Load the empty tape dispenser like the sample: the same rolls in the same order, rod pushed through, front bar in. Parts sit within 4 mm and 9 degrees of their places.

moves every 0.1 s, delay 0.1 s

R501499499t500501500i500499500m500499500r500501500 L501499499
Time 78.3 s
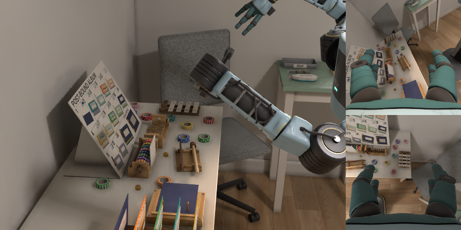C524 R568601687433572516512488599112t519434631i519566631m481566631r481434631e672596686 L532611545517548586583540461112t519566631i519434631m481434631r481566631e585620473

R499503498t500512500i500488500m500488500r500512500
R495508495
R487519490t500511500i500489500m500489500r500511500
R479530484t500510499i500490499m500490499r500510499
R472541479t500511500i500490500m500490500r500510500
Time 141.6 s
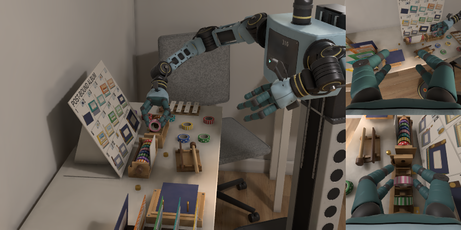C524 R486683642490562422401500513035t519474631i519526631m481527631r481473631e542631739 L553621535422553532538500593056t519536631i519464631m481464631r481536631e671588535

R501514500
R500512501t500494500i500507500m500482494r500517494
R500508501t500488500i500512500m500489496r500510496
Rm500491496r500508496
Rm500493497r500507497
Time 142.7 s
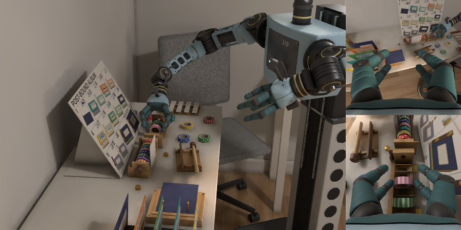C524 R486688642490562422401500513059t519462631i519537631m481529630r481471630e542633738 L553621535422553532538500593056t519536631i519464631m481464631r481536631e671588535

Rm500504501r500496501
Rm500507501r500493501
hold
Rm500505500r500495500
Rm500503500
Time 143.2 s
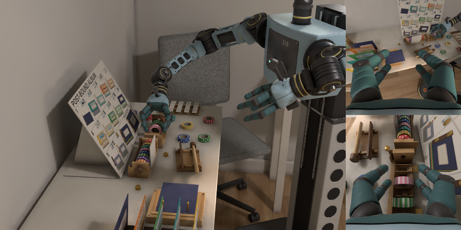C524 R486688642490562422401500513059t519462631i519538631m481536631r481464631e542633738 L553621535422553532538500593056t519536631i519464631m481464631r481536631e671588535

hold
R501500500
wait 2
R501494501t500503500i500496500m500495500r500505500
R501488501t500507499i500490499m500490499r500510499
R501477503501500500500t500501500i500499500m500499500r500501500
R503469506502501500500
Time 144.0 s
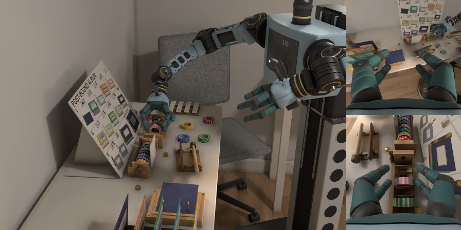C524 R486686641490562422401500513050t519466630i519533631m481532630r481468631e542633738 L553621535422553532538500593056t519536631i519464631m481464631r481536631e671588535

R506466517503502500500
R511468529505503499500
R515475544507504499500
R518482555509505498500i500501500
R521491562510506498500
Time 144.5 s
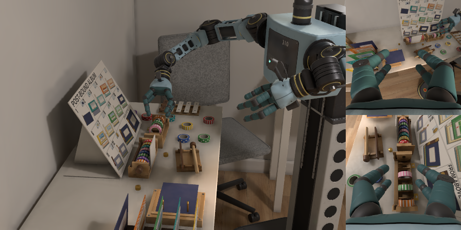C524 R489675651487566426401500517056t519464631i519536631m481536631r481464631e546625745 L553622535422553532538500593056t519536631i519464631m481464631r481536631e671588535

R522499565511506497500
R522508565511506497500
R521514563510506497500
R519519555509505497500
R516520545507504498500
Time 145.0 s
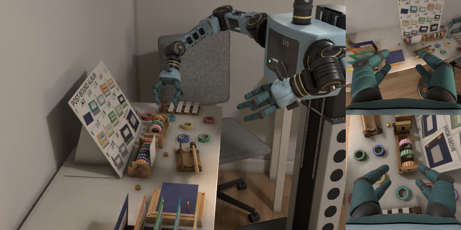C524 R497676676483576437403500525056t519464631i519536631m481536631r481464631e560612757 L553621535422553532538500593056t519536631i519464631m481464631r481536631e671588535

R511518530
R506514518503501499500
R503509508
hold
hold
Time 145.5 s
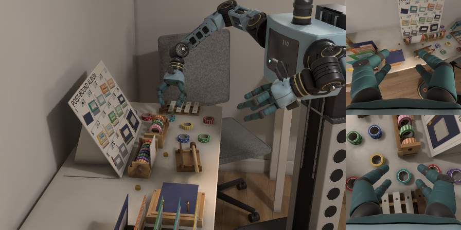C524 R500682686483580442404500528056t519464631i519536631m481536631r481464631e566607759 L553621535422553532538500593056t519536631i519464631m481464631r481536631e671588535

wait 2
R500504498
R499509495
R498518492
R498524489
R498525490
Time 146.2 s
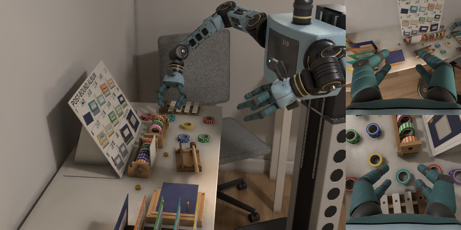C524 R500685685483580442404500528056t519464631i519536631m481536631r481464631e564609759 L553621535422553532538500593056t519536631i519464631m481464631r481536631e671588535

R498522492
R499517495
R500512497
R501507499
hold
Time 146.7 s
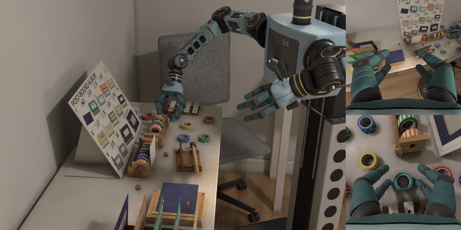C524 R499693682483580442404500528056t519464631i519536631m481536631r481464631e560614757 L553621535422553532538500593056t519536631i519464631m481464631r481536631e671588535

hold
Rt500506500i500494500m500495500r500505500
Rt500510500i500490500
Rt500505500i500495500r500505500
Rt500505500i500495500m500495500r500505500
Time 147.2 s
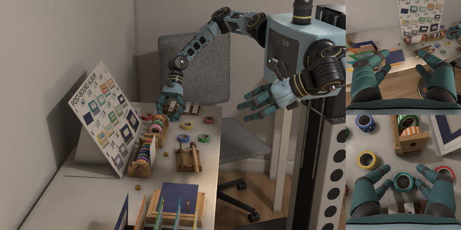C524 R499694682483580442404500528047t519469631i519532631m481533631r481467631e560615757 L553621535422553532538500593056t519536631i519464631m481464631r481536631e671588535

Ri500496500m500495500r500505500
Rt500503500r500505500
Ri500496499m500496499
Rt500507498i500488497m500487497r500513497
Rt500513496i500481494m500479494r500521494
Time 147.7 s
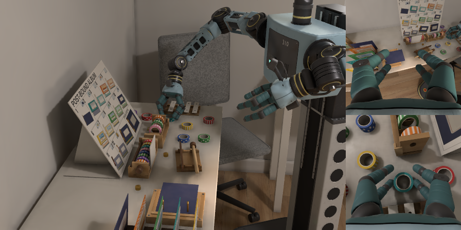C524 R499694682483580442404500528036t519474631i519526631m481529631r481471631e560615757 L553621535422553532538500593056t519536631i519464631m481464631r481536631e671588535

Rt500511497i500484495m500481495r500520494
Rt500494501i500508502m500498500r500502500
Rt500490503r500502500
Rm500497500r500503500
Rm500496500r500504500
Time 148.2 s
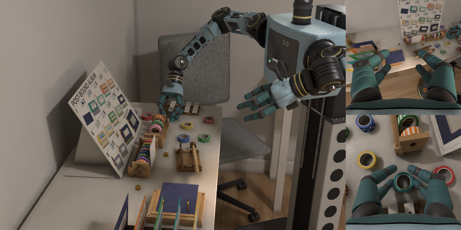C524 R499694682483580442404500528025t519477630i519519629m481529631r481471631e560615757 L553621535422553532538500593056t519536631i519464631m481464631r481536631e671588535

Rm500495500r500505500
Rm500494500
Rr500506499
R500498500t500505500i500496500m500499499r500502499
R500494500r500501499
R498487497501499500500
R494478493502498500500t500501500
